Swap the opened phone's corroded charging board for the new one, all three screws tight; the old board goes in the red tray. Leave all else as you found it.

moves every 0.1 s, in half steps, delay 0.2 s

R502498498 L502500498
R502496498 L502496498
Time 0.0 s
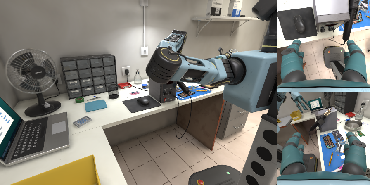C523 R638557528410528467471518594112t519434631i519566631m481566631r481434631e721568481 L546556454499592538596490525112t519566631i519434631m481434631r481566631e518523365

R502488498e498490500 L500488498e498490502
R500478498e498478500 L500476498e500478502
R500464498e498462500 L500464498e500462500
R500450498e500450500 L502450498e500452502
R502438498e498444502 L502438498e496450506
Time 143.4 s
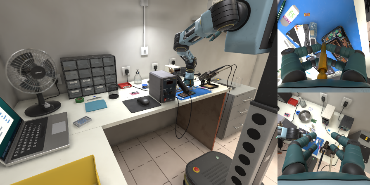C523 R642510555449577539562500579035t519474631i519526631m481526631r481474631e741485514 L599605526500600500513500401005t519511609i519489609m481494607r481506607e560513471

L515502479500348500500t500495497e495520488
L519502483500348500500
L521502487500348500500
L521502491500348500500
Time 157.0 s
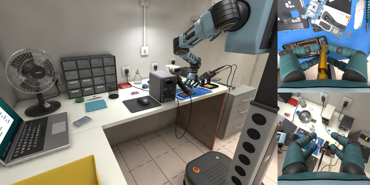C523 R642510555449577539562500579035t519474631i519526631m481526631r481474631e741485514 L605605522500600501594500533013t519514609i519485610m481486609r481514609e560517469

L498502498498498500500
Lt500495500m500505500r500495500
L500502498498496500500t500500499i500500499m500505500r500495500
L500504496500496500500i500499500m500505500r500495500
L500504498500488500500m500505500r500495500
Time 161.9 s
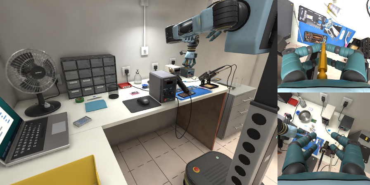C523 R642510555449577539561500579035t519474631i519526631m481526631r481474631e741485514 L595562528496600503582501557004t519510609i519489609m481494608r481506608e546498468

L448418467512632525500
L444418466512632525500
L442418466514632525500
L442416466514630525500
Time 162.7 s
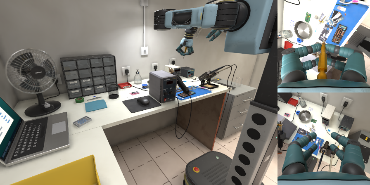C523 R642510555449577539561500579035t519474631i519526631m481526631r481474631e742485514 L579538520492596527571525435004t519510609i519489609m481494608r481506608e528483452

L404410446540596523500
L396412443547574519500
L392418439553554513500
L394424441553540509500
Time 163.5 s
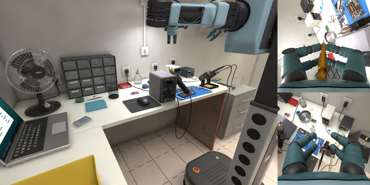C523 R641510554449577539561500579035t519474631i519526631m481526631r481474631e741485514 L551511505512574567488568427004t519510609i519489609m481494608r481506608e519482396

hold
hold
Lt500495497m500504497r500496497
Li500507496r500497498
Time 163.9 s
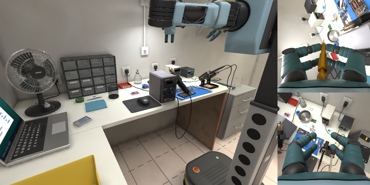C523 R641510555449577539562500579035t519474631i519526631m481526631r481474631e741485514 L549510505513572568487569429004t519510609i519489609m481494608r481506608e519482395

Lt500496498i500506496m500503498
hold
Lm500502498r500498498
Li500505496
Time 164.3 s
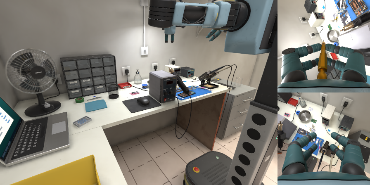C523 R641510555449577539562500579035t519474631i519526631m481526631r481474631e741485514 L549510504512572568487569429004t519510609i519489609m481494608r481506608e519482395

Lt500497497
Li500505497m500502499r500498499
hold
hold
L504500500
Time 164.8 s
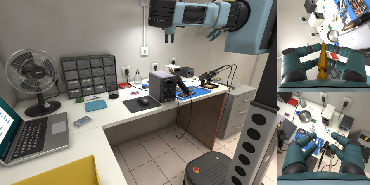C523 R641510555449577539562500579035t519474631i519526631m481526631r481474631e741485514 L549510505512572568487569429005t519510609i519489609m481494608r481506608e519482395

hold
hold
hold
hold
Rt500498501i500502501m500502501r500498501
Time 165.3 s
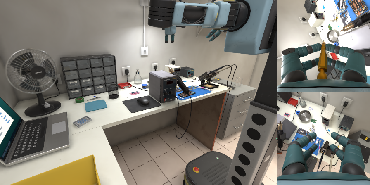C523 R641510555449577539562500579035t519474631i519526631m481526631r481474631e741485514 L550510505512572568487569429005t519510609i519489609m481494608r481507608e519482396

Rt500488503i500512503m500512503r500489503
Rt500474503i500526503m500526503r500474503
Rt500465500i500532501m500534500r500466500
Rt500473498i500531498m500531498r500469498
Rt500483497m500520497r500480497
Rt500493498i500511497
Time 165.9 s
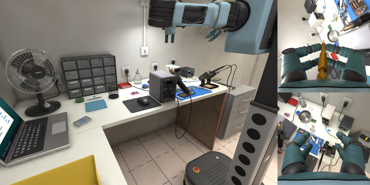C523 R641510555449577539562500579078t519451635i519546635m481546634r481454634e741485514 L550510505512572568487569429005t519510609i519489609m481494608r481507608e519482396

hold
hold
R489526489502460494500t500511499i500489499m500489499r500511499
R477552481501422486500
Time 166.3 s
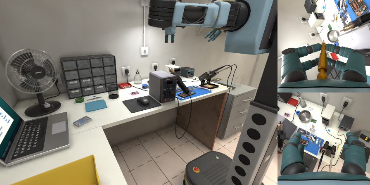C523 R641510555449577539562500579112t519435631i519565631m481565632r481434632e741485514 L550510505512572568487569429005t519510609i519489609m481494608r481507608e519482396

R464574474501390482500t500511499i500489499m500490499r500510499
R460580473501378480500t500511500i500489500m500490500r500510500
R456582473501372480500t500513496i500488498m500488499r500511500
R456582471503372482500t500513492i500487493m500488496r500512496
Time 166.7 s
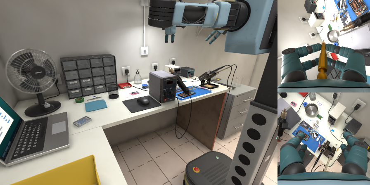C523 R638518552444581518526497596092t519446631i519554631m481555631r481445631e738489517 L550510505512572568487569429005t519510609i519489609m481494608r481507608e519482396

R454584467505370482500t500515485i500487487m500489490r500511491e396546563
R454584465507372484500t500515484i500483483m500483482r500514484e384540560
R454584465511372485500t500512487i500486486m500485484r500515484e377534552
R454584465515372487500t500509491i500489489m500488487r500513486
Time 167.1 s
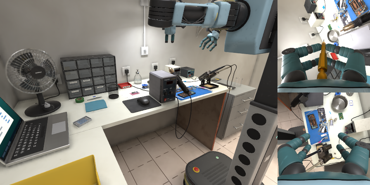C523 R631532547454587482457496590059t519464620i519539623m481541626r481459627e723496527 L550510505512572568487569429005t519510609i519489609m481494608r481507608e519482396

R454584465519372491500t500508496i500491494m500491492r500510491
R453584463522372495500t500510498i500492496m500492495r500508494
R453582463524372496500t500511499i500491498m500491497r500509497
R453582463524372498500t500505500i500490499m500491499r500510499
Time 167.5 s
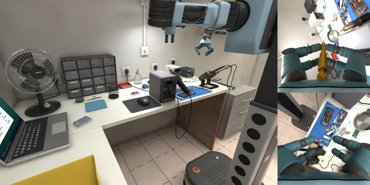C523 R625544542477591465413496549034t519476610i519526611m481527612r481473612e708500532 L550510505512572568487569429005t519510609i519489609m481494608r481507608e519482395

R455584463524372502500t500505500i500494500m500495500r500511500e400516499
R455584461522372505500t500503500i500495500m500495500r500505500e407512494
R457584463521372509500i500496500m500495500r500505500
R457584463517374513500t500501499i500497498m500497498r500502498
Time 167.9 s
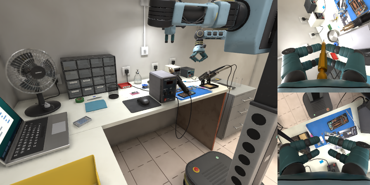C523 R617559536505595470404496471014t519485609i519516609m481517609r481485609e687504533 L549510505512572568487569429005t519510609i519489609m481494608r481507608e519482395

R457584463513374517500t500503498i500494497m500495497r500505497
R459584463511374519500t500501500i500499499m500499499r500501499
R459584463510372523500t500502500i500497499m500497499r500503499
R459584463506372524500t500499502i500502502m500500502r500499502e471522482
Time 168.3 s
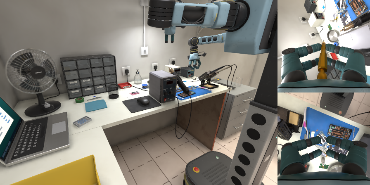C523 R611571531514598484438496421008t519488608i519512608m481513608r481488608e679507531 L549510505512572568487569429005t519510609i519489609m481494608r481507608e519482395

R461584462504372526500t500499501e475522484
R462586464504376524500e477522481
R468598470503394522500
R476606477503420518500
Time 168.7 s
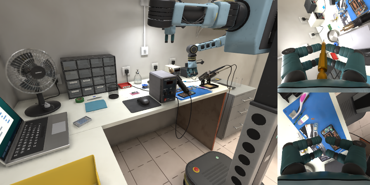C523 R603587525508600497513495401007t519488609i519512609m481512609r481488609e672512528 L549510505512572568487569429005t519510609i519489609m481494608r481507608e519482395

R487582487503452512500
R495548492
hold
hold
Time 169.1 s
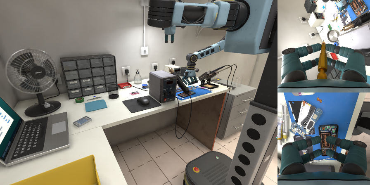C523 R599602522501600500554499416008t519488609i519512609m481512609r481488609e668517524 L549510505512572568487569429005t519510609i519489609m481494608r481507608e519482395

R502500498500500502500
hold
R502508498500500500500
R504526500502500498500
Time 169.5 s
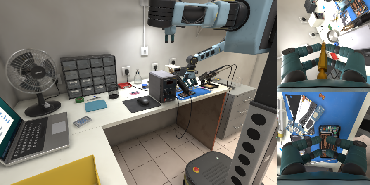C523 R598603522500600500555500417008t519488609i519512609m481512609r481488609e669517524 L549510505512572568487569429005t519510609i519489609m481494608r481507608e519482395

R504542500
R506552500504502496500
R506550500
R504542498
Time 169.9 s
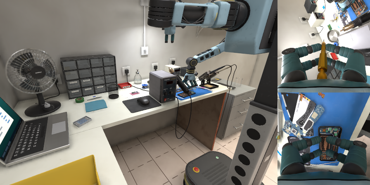C523 R599608522502600501555500417008t519488609i519512609m481512609r481488609e667520521 L549510505512572568487569429005t519510609i519489609m481494608r481507608e519482395

R504532498
R502524498
R502518500
R502510500
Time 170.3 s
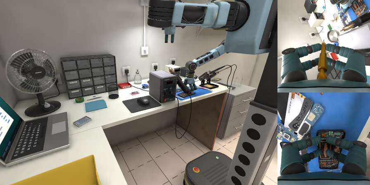C523 R599614521503600502554500416008t519488609i519512609m481512609r481488609e665522518 L549510505512572568487569429005t519510609i519489609m481494608r481507608e519482395

hold
hold
hold
Rt500505500i500496501m500495500r500504501
hold
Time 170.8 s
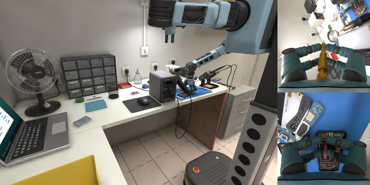C523 R599615521502600502555500416007t519488609i519511608m481512609r481489608e664523518 L549510505512572568487569429005t519510609i519489609m481494608r481507608e519482396

Ri500496501m500495500r500504501
Rt500499500i500501501m500495500r500504501
Rt500502498i500496498m500497497r500503498
hold
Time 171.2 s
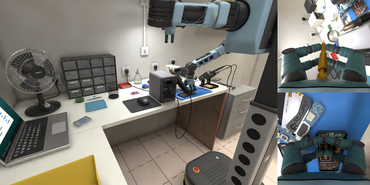C523 R599615522503600502555500416002t519491609i519509608m481507610r481494609e664523518 L549510505512572568487569429005t519510609i519489609m481494608r481507608e519482396

Rt500503499m500497497
Rt500503499i500496498r500503497
hold
Rt500504498i500495497m500496497r500504497
R504502500500500500500
Rt500505498i500493496m500495496r500505497
hold
Rt500505497i500492495m500494495r500506496
R504502500500500498500
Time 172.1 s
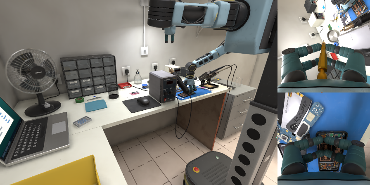C523 R599615522503600502555500416001t519492608i519509608m481506608r481495607e664523518 L549510505512572568487569429005t519510609i519489609m481494608r481507608e519482396

R504504500504500494500t500506496i500491494m500493495r500506495
R504502500507500490500
R504502500507500490500i500490493m500492494r500507494
Rt500507495i500489492m500491493r500508494
hold
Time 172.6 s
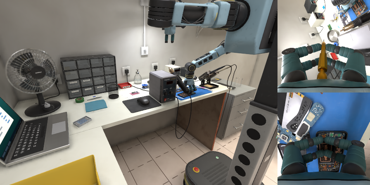C523 R599616522507600505555500416000t519492608i519509608m481506607r481495607e662523516 L549510505512572568487569429005t519510609i519489609m481494608r481507608e519482396

Rt500508494i500488491m500490492r500509493
hold
hold
R504500500504500496500
R504500500505500492500
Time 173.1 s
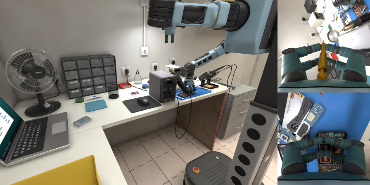C523 R599616522509599506555500416000t519492608i519509608m481506607r481495607e661523516 L549510505512572568487569429005t519510609i519489609m481494608r481507608e519482396

R504500500505500492500
hold
hold
hold
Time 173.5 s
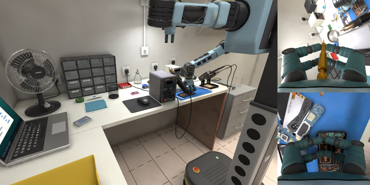C523 R599616522512599508555500416000t519492608i519508608m481505607r481495607e659523515 L549510505512572568487569429005t519510609i519489609m481494608r481507608e519482396

hold
R504500500502500498500
R504500500504500496500
R504498500502500498500
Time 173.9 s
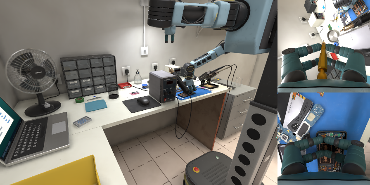C523 R599616522512599508555500416000t519492609i519508608m481505607r481495607e659523515 L549510505512572568487569429005t519510609i519489609m481494608r481507608e519482396

R504496500500500500500
R504494500498500504500
R502490500497500508500
R502488500493500510500
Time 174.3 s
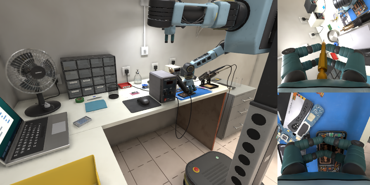C523 R599615522513599508555500416000t519492609i519508608m481505607r481495607e659523515 L549510505513572568487569429005t519510609i519489609m481494608r481507608e519482396

R502484500491500513500
R500480498491500513500
R502478498493502512500
R502482498495502508500
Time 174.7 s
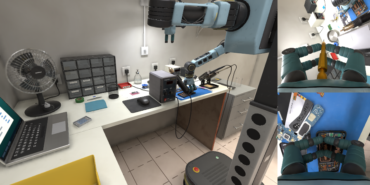C523 R599613522507600504555500416000t519492609i519508608m481505607r481495607e663522518 L549510505513572568487569429005t519510609i519489609m481494608r481507608e519482395

hold
R502496500498500502500
hold
hold
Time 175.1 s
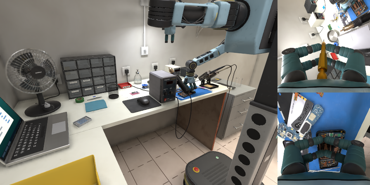C523 R599611521503600502554500416000t519492609i519508608m481505607r481495607e666521520 L549510505513572568487569429005t519510609i519489609m481494608r481507608e519482395

hold
hold
hold
R504500502
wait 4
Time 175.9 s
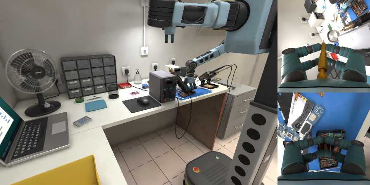C523 R599611522503600502554500416000t519492609i519508608m481505607r481495607e666521520 L549510505512572568487569429005t519510609i519489609m481494608r481507608e519482395

R504502500
R504506500
R504510498
R502510498
R502510498
R502508498
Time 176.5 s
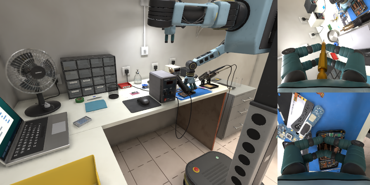C523 R599613522503600502554500416000t519492609i519508608m481505607r481495607e666522519 L549510505512572568487569429005t519510609i519489609m481494608r481507608e519482395

R502508500
R502506500
R502504500
hold
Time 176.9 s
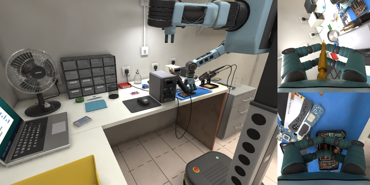C523 R599614522503600502554500416000t519492609i519508608m481505607r481495607e665522518 L549510505512572568487569429005t519510609i519489609m481494608r481507608e519482395

hold
R504500500
hold
hold
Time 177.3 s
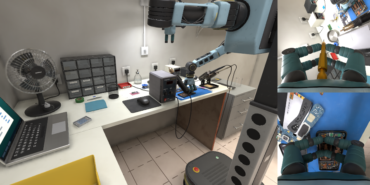C523 R599615522503600502554500416000t519492609i519508608m481505607r481495607e665523518 L549510505512572568487569429005t519510609i519489609m481494608r481507608e519482395

R502502498
hold
R502504498
hold
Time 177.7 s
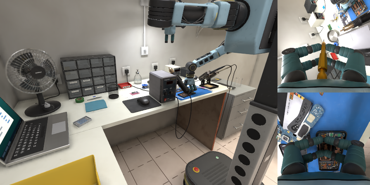C523 R599615522503600502554500416000t519492609i519508608m481505607r481495607e665523518 L549510505512572568487569429005t519510609i519489609m481494608r481507608e519482395

hold
R502504500
hold
hold
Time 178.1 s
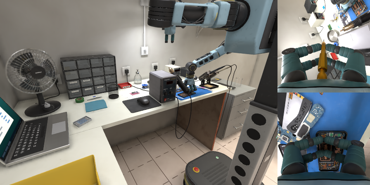C523 R599615522503600502554500416000t519492609i519508608m481505607r481495607e665523518 L549510505512572568487569429005t519510609i519489609m481494608r481507608e519482395

hold
R502498500
hold
hold
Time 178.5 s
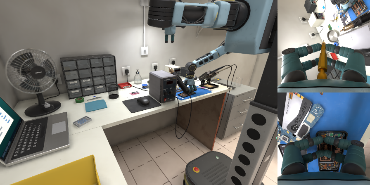C523 R599615522503600502554500416000t519492609i519508608m481505607r481495607e664523518 L549510505512572568487569429005t519510609i519489609m481494608r481507608e519482396

hold
Rt500507494i500490493m500492494r500508494
Rt500503498i500496497m500497498r500503498
Rt500499500i500501500m500501500r500499500
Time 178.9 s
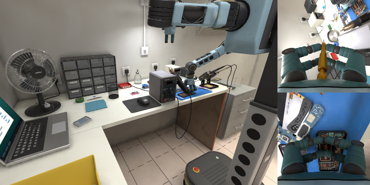C523 R599615522503600502554500416000t519492609i519508609m481505607r481495607e665523518 L549510505513572568487569429005t519510609i519489609m481494608r481507608e519482395

Rt500497500i500503500m500504500r500496500
Rt500495500i500505500m500506500r500494500
Rt500495500i500505500m500507500r500493500
Rm500505501r500494501
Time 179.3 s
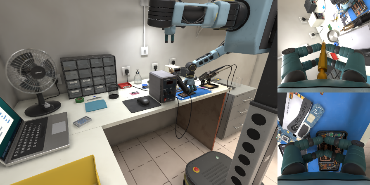C523 R599615522503600502554500416002t519491608i519509609m481507608r481493608e665523518 L549510505512572568487569429005t519510609i519489609m481494608r481507608e519482395

Rt500497501i500503501m500504501
Ri500503501m500502501r500497502
Rt500498501m500501501
R502502500t500498501
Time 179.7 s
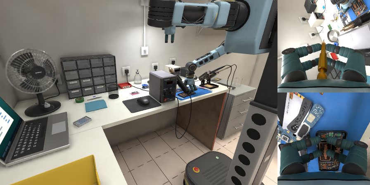C523 R599615522503600502554500416011t519486608i519513608m481514608r481487607e665523518 L549510505512572568487569429005t519510609i519489609m481494608r481507608e519482395

Ri500502501r500497502
Ri500502502r500497503
hold
Rt500499501r500496503
Rr500496503
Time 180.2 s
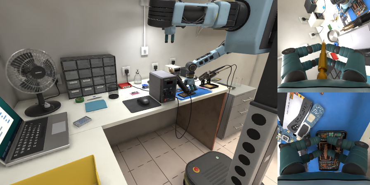C523 R599615522503600502554500416013t519485609i519514608m481515609r481487608e665523518 L549510505512572568487569429005t519510609i519489609m481494608r481507608e519482396

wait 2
R504498500r500495504
R504490498t500499502
R504476500i500502503
R502458500t500501500i500501501
R502442500t500501499i500499499r500500499
R502440498r500502498
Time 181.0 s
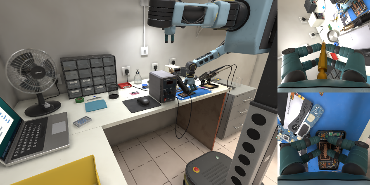C523 R599613522503600502554500416015t519484611i519516611m481515609r481483611e666522519 L549510505513572568487569429005t519510609i519489609m481494608r481507608e519482396

R504458498r500503498
R502478498
hold
Rr500501499
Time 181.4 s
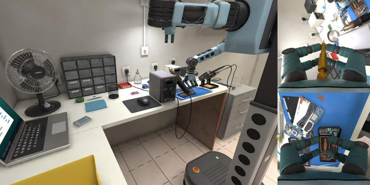C523 R599605522502600502554500416013t519485609i519515609m481515609r481484610e668519522 L549510505513572568487569429005t519510609i519489609m481494608r481507608e519482395

R502498500
hold
hold
R502456500
R504414502500502500500
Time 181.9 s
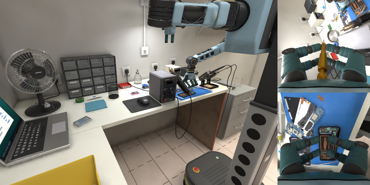C523 R599605522503600502554500416013t519485609i519515609m481515609r481486609e668519522 L549510505512572568487569429005t519510609i519489609m481494608r481507608e519482395

R512378507498510504500
R525370514497522508500
R540372527495540514500e581448543
R553376539493554520500e599452538
